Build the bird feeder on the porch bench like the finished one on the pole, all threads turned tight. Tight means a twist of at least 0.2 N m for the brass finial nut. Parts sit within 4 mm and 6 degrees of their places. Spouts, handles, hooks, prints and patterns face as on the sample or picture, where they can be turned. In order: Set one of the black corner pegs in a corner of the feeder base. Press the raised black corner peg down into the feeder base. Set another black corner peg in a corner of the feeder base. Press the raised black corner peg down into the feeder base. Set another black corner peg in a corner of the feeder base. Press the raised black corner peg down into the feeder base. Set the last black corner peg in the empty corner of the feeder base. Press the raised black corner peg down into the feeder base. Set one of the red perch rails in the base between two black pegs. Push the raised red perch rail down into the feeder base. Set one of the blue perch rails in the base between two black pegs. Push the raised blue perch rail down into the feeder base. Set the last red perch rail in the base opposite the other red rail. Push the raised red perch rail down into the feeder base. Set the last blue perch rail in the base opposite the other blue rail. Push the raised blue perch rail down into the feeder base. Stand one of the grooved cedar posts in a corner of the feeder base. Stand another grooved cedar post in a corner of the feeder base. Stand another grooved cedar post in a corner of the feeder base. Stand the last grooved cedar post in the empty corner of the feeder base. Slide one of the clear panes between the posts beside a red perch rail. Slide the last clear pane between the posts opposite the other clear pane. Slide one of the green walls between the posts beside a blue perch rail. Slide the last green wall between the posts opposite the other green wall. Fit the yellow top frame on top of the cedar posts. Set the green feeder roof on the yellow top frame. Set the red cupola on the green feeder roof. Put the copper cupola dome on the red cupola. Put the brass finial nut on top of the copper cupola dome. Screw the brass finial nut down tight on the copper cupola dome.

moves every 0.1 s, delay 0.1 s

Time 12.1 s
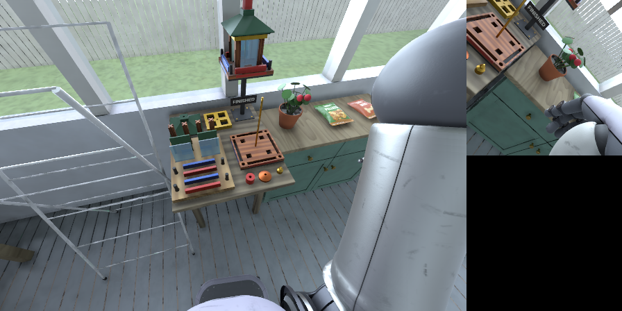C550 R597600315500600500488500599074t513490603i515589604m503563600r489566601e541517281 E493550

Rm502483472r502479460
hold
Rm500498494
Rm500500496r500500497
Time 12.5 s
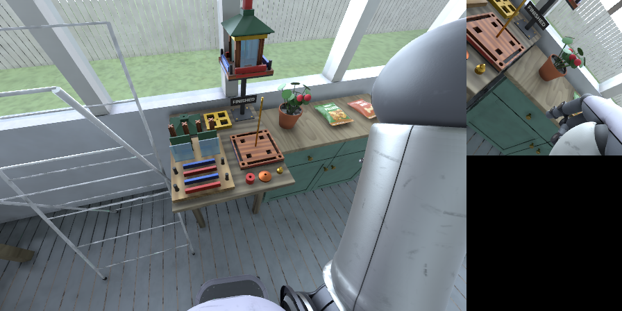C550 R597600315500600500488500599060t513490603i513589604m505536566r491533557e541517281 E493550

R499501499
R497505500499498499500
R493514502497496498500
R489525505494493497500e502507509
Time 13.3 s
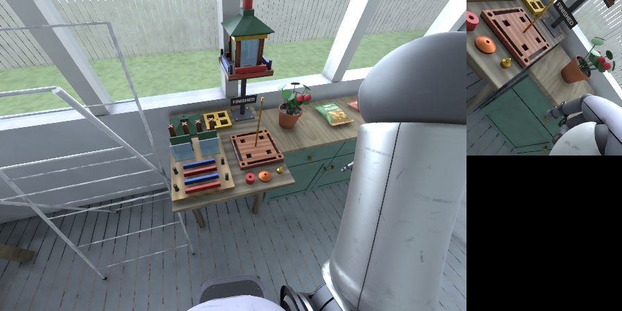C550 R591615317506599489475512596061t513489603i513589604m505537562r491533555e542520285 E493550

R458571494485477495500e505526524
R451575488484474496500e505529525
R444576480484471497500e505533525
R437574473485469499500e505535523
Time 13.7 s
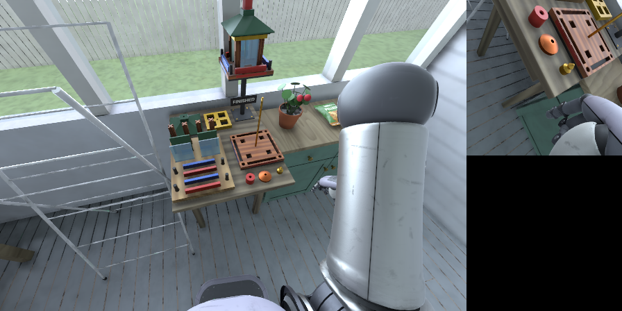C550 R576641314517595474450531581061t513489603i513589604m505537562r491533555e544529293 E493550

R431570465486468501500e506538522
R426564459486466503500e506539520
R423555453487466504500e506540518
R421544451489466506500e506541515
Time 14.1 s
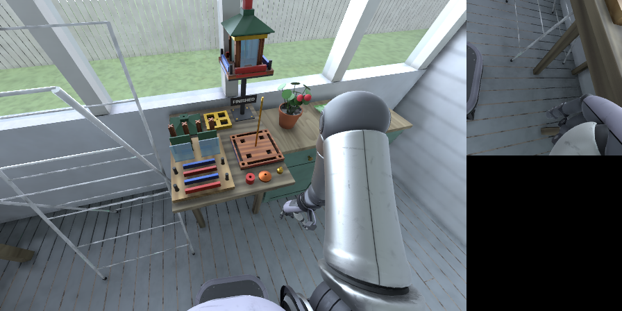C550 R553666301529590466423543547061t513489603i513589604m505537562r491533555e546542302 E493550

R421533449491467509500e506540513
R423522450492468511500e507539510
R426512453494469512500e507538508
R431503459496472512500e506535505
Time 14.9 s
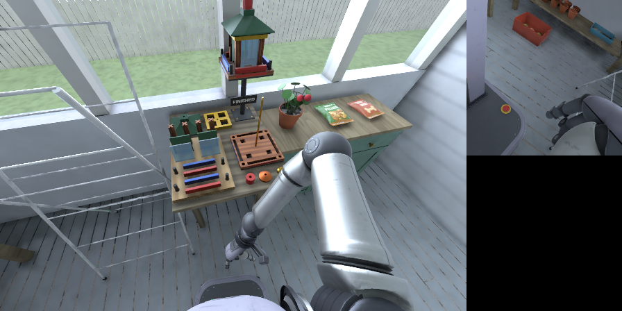C550 R503677271529592475406523476061t513489603i513589604m505537562r491533555e549569308 E493550

R466486485500486510500e506522498
R473487489500489508500e504518498
R480489492500491506500e505512499
R486492495500494504500e503509499
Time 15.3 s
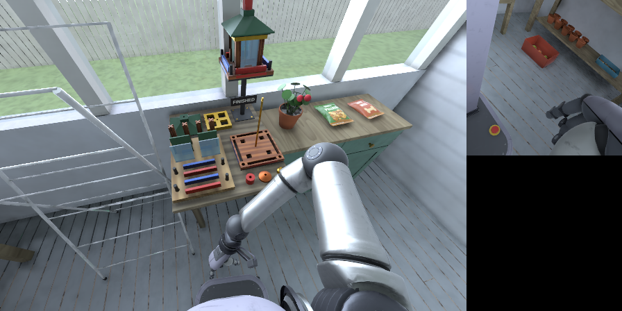C550 R491672266522595480409513460061t513489603i513589604m505537562r491533555e552577308 E493550

R492495497e501506499
R496497498500499501500
hold
hold
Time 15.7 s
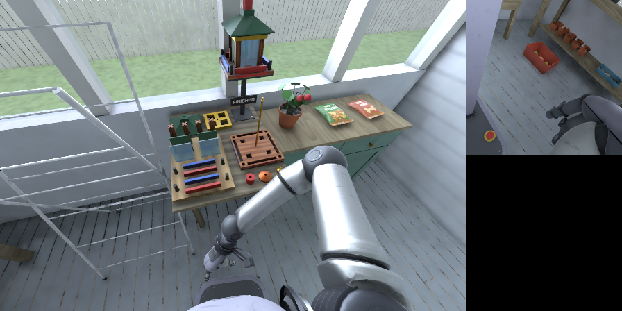C550 R489670265521596481411510456061t513489603i513589604m505537562r491533555e552579308 E493550

hold
hold
B506496507
B518490520
B532482536
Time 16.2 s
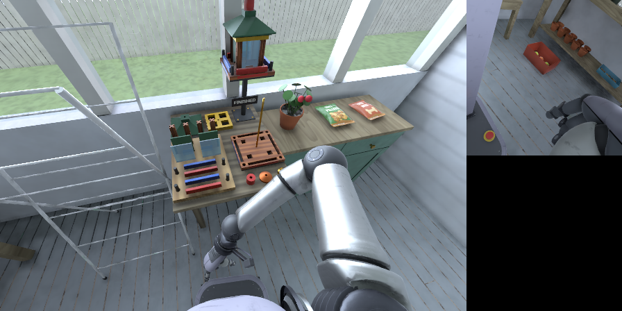C550 R489670266520596481411510456061t513489603i513589604m505537562r491533555e553579308 E493550

B543477547
B547474551
B544476548
R499500499 B535481539
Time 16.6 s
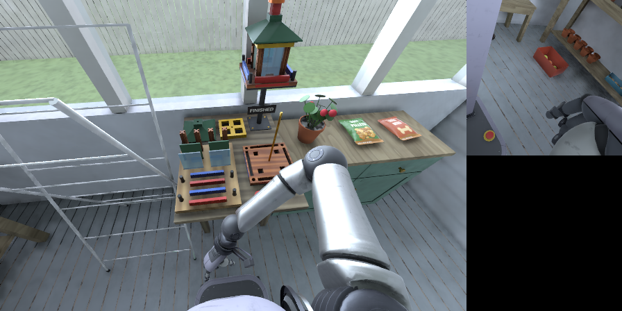C550 R488670265520596481411510456061t513489603i513589604m505537562r491533555e552579303 E493550

B522488525
hold
hold
hold
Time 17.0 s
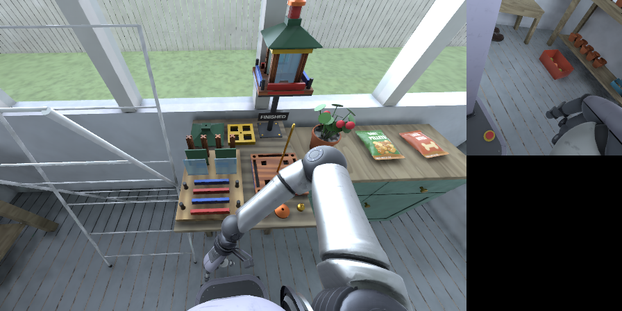C550 R488670264520596480411510456061t513489603i513589604m505537562r491533555e552579306 E493550

hold
hold
hold
hold
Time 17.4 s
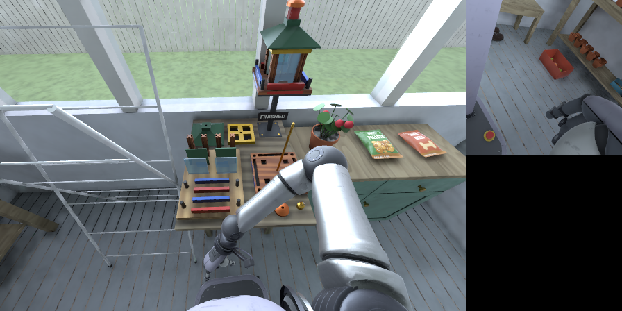C550 R489670265520596481411510456061t513489603i513589604m505537562r491533555e552579307 E493550

hold
E497500
E483501
E467503
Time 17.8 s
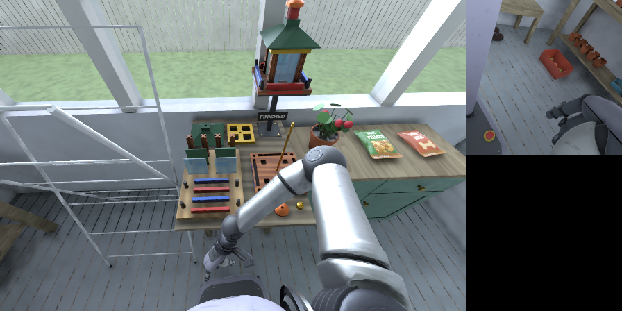C550 R488670265520596481411510455061t513489603i513589604m505537562r491533555e552579308 E493550

E461503
hold
hold
hold
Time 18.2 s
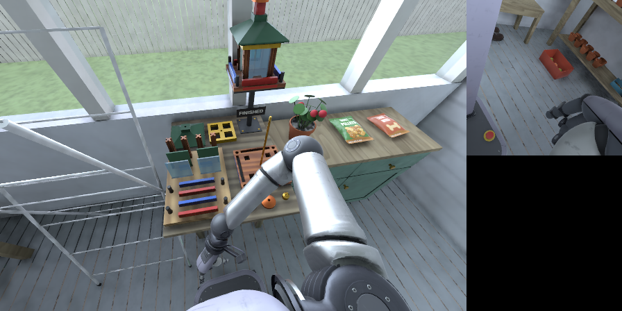C551 R484670263523596484418510444061t513489603i513589604m505537562r491533555e540579314 E485551

hold
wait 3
R500494502t500505501i500495501
R501488507500501500500t500512501i500489501
R503481519502503502500t500512501i500487501
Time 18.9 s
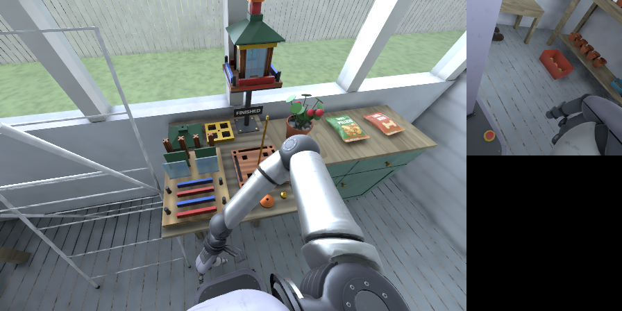C551 R483670263523596484419510443059t513490604i513588604m505537562r491533555e540579315 E485551

R505477531503506503500t500513500i500487500
R508473543505509504500t500512500i500487500
R509471549506511505500t500512500i500487500e550480489
R510469552506512506500t500512500i500488500
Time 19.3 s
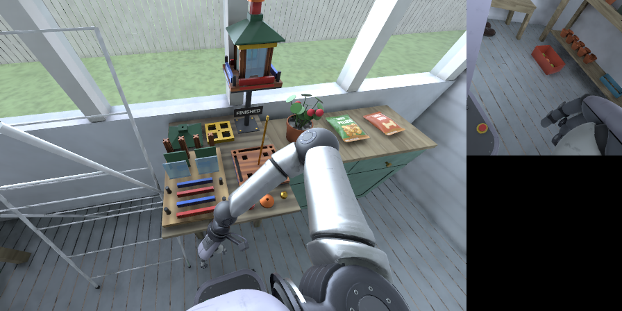C551 R485662273519597486415509448035t513506605i513571605m505537562r491533555e549572314 E485551

R509467552506513506500t500510500i500495500
R509465551507513506500t500507500i500495500
R508464549507513506500t500506499i500490498m500500499
R508463548507513506500t500501500i500498500m499500500
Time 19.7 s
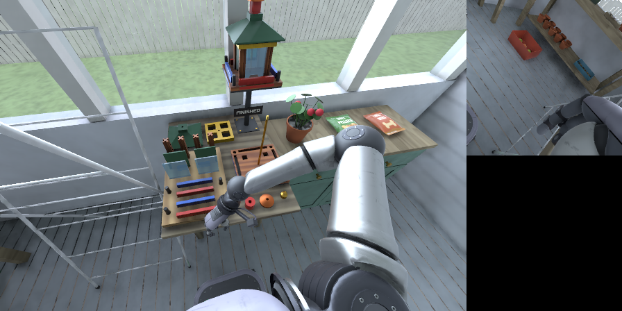C551 R488650292510599491407506463018t513518605i513561605m505537562r491533555e566566308 E485551

R508465546506512505500t501509498i501492498m500500499
R506471543505510504500t502521494i503482494m500500498r500500498
R505481537504507503500t499499501i499503501m500500501r500501500e514501491
R503493527503504502500
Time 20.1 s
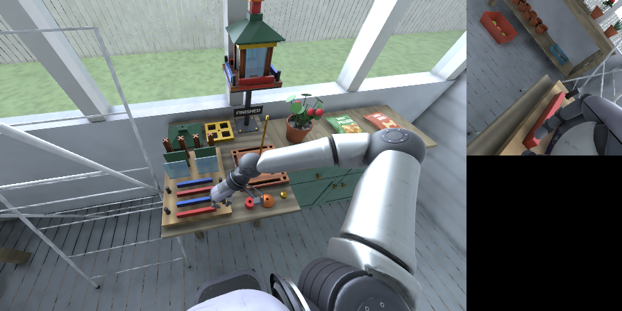C551 R491638309502600498403501477002t514528603i514549603m505537561r491533555e576562302 E485551

R502503516t499488503r500500501
R500505507
hold
hold
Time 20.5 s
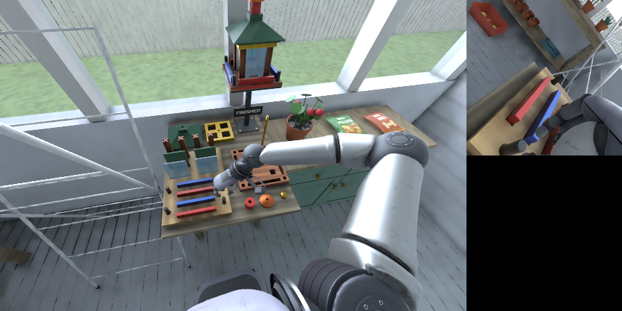C551 R492638317500600500402500481013t513521605i513558606m505537563r491534555e578564301 E485551

hold
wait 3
R498499498
hold
hold
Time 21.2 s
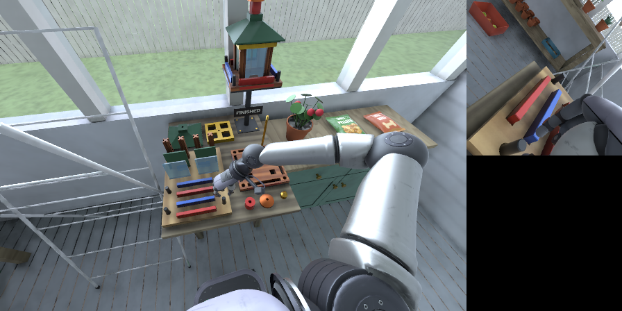C551 R491638317500600500402500481014t513521605i513558606m505537563r491534555e577564301 E485551

R499499499
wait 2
R499504499
R499509499
R499515499
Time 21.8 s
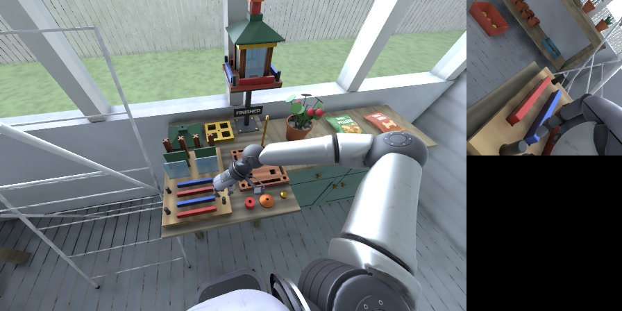C551 R491638317500600500402500481014t513521605i513558606m505537563r491534555e577564301 E485551

R498518499
R498517499
R499513499
hold
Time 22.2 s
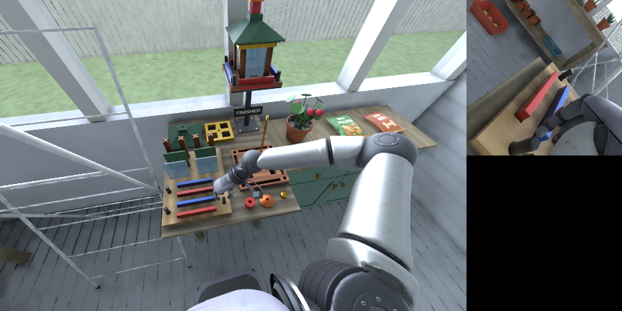C551 R491644317500600500402500481014t513521605i513558606m505537563r491534555e575566303 E485551

hold
R499500499
Rt500505500i500495500
Rt500506500i500494500
Rt500506500i501494500
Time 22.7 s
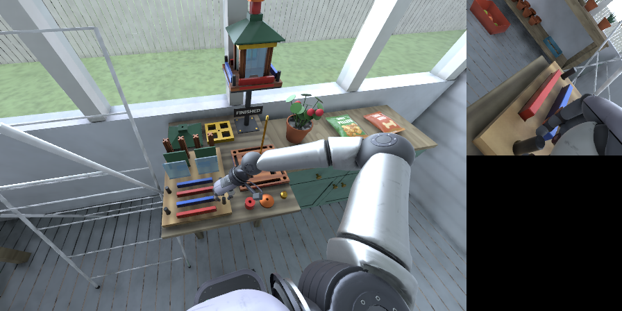C551 R491646316500600500402500481013t513522605i513557606m505537563r491534555e575566303 E485551

Rt500505500i501493500
Rt500505500i501494500
Rt500501499i500497499
Rt501507497i501493497m500500499r500500499
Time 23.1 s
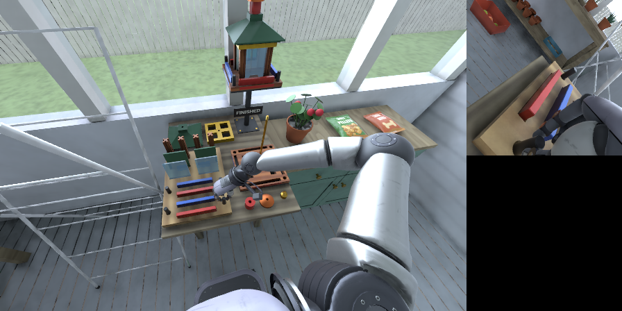C551 R491646316500600500402500481004t513527605i513551606m505536563r491534555e575566303 E485551

Rt501512495i502489495m500500497r500500498
R499498500t501516495i502486495r500500497
R499492500t501513496i502489496m500500497
R500485500500501500500t501508498i501493498m500500497r500500498
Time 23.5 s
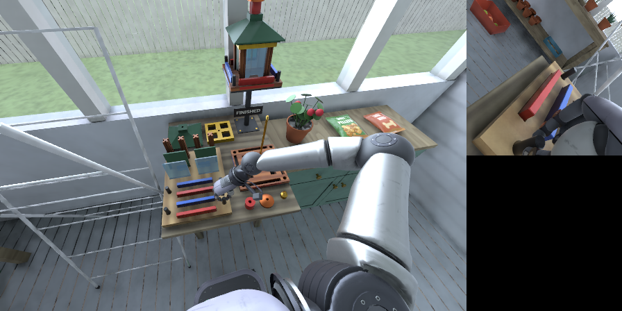C551 R491646316500600500402500481002t513528604i514550605m505537561r491534554e575566303 E485551

R505475502t501505499i501494498r500500498
R511469506500503500500m500500497r500500498
R525467514500507500500r500500498
R537471521500513500500t500507498m500500497r500501498e533502471
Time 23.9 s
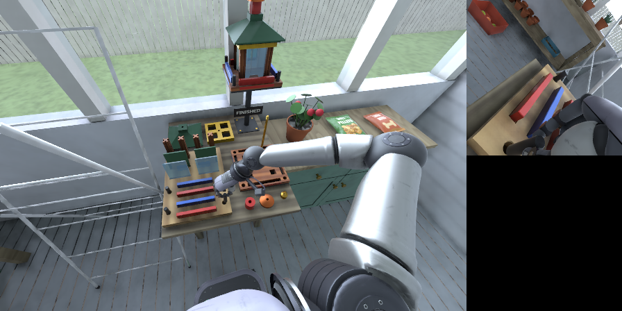C551 R493638318500600500402500483003t513527604i514550605m505537557r491534551e578564301 E485551

R546478525499517500500
R550484528500519500500
R552490528500520500500
R552494529500520499500
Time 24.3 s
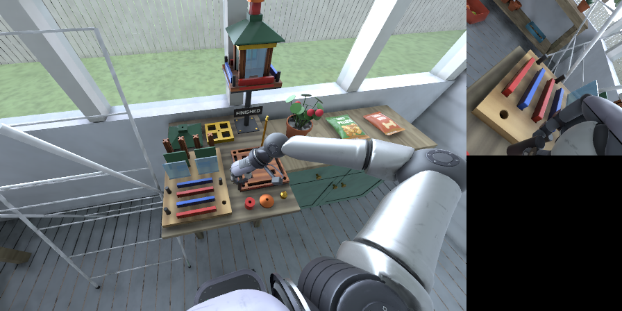C551 R507630326500600500400500501003t512528604i514550605m505537555r491535549e590565290 E485551

R551498531500520499500
R550501533500520499500
R547503536500521500500
R544504540500521500500
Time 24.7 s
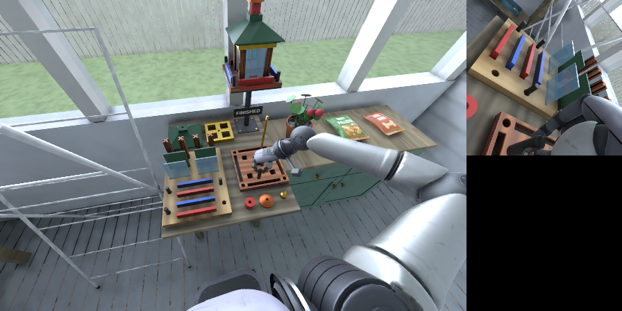C551 R526629337500600500403500525003t512528604i514550605m505537555r491535549e597569280 E485551

R538505545500521500500t502508498r500501499
R532506550500520499500t502507498
R524507555500520499500
R517507557501520499500t501509497i501492497m500501499
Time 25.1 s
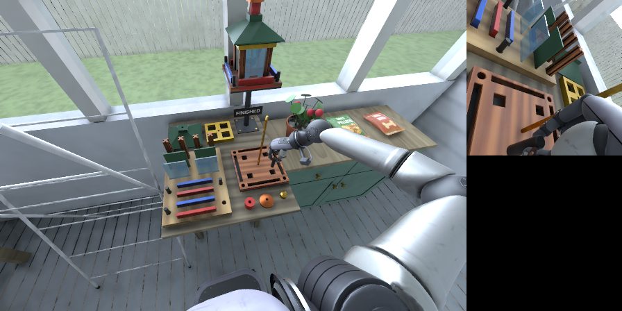C551 R541631353499600499413500549003t513528604i514550605m505537555r491535548e596569281 E485551

R509507559501520499500t501510497i501490497e472495535
R504507558501519499500t501511496i501489496m500501499r500501499e468500536
R499510553501515500500t501512496i502487496m500500499
R497513544501511500500t501514495i502486495
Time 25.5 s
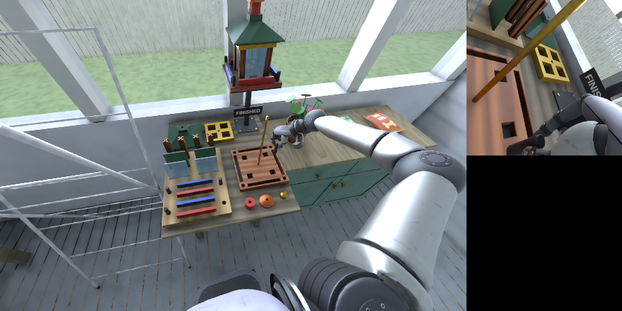C551 R546633374500600499428501569003t513528604i513550605m505538554r491536548e587566293 E485551

R497515529
R497515514
R498510504
R499504500t501509498i502490497
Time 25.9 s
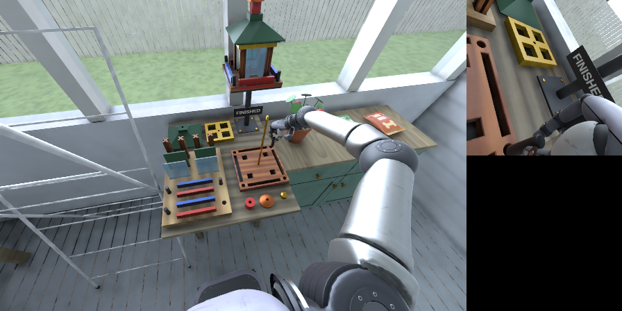C551 R546639386500600499435500576002t513529604i513550605m505538553r491537547e578570301 E485551

Rt500505499i501494498
Rm500500501r500499500
Rr500499501
R499499499t501507498
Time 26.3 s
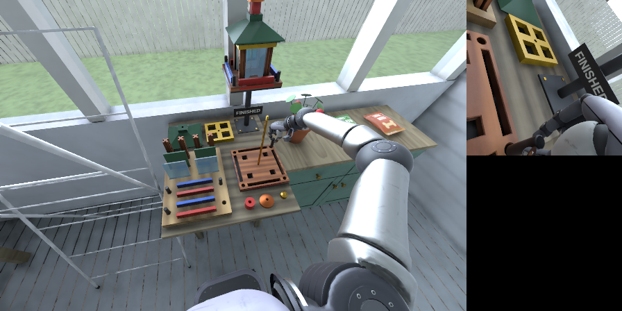C551 R545640386500600500435500576004t513528605i513550605m505538553r491536547e577571302 E485551

R498500500
R497502502
R497503502
R498505500
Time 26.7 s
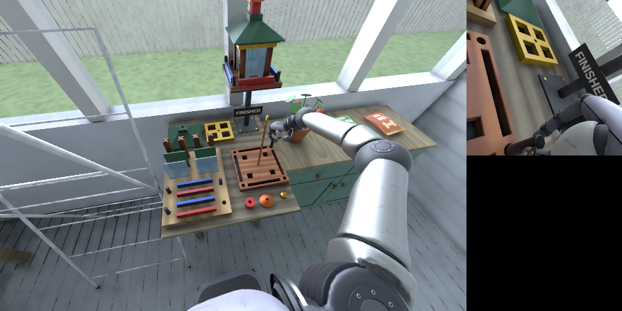C551 R545640387500600500435500576003t513528604i513550605m505538554r491536548e576571302 E485551

R500505499
R500505499
hold
Rt500507498i501493498m500500501
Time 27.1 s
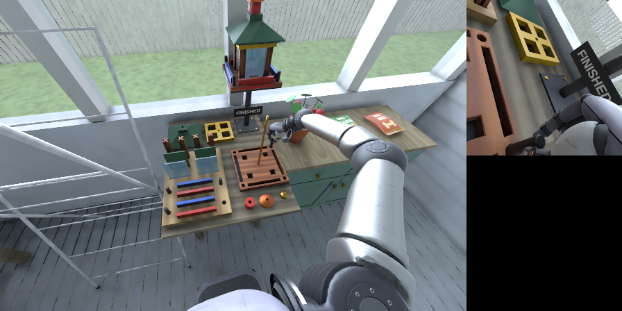C551 R545642387500600500435500576003t513528604i513550605m505538554r491536548e576572303 E485551

Rt500508497i501492497
Rt501510497i502490497m500500499r500500499
Rt501511496i502489496
Rt501513496i502487496r500501499
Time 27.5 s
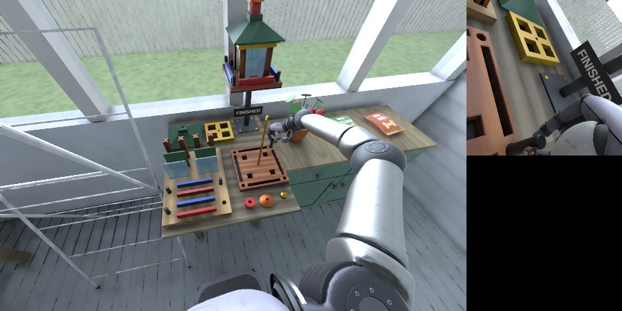C551 R545642387500600500435500576003t513528604i513550605m505538554r491536548e576572303 E485551

R499500499t501514495i502487495
R499499499t501510497i502490497
Rt501504499i501497499r500499500
Rt500499500i500501500
Rt500498500i499502500
Rt500497500i500503500
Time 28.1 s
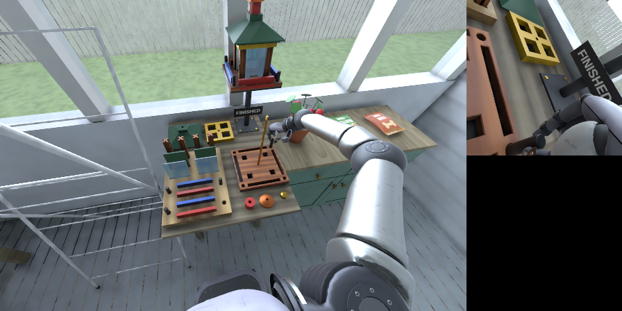C551 R545642387500600500435500576005t513527604i513551605m505538553r491535547e576572303 E485551

Rt500496500i500504500
Rt500491500i500509500m500499504r500499504
Ri499508500
Rm500500505r500500505
Rm500500505r500499505
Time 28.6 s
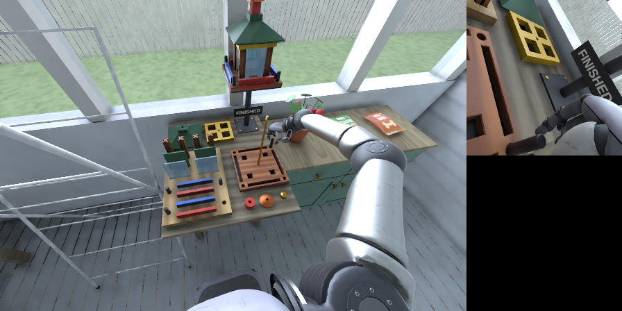C551 R545642387500600500435500576016t513520604i513559605m505537556r491534550e575572303 E485551

Rm500500505
Rm500500502
R499498499m500500502r500500501
R499493499
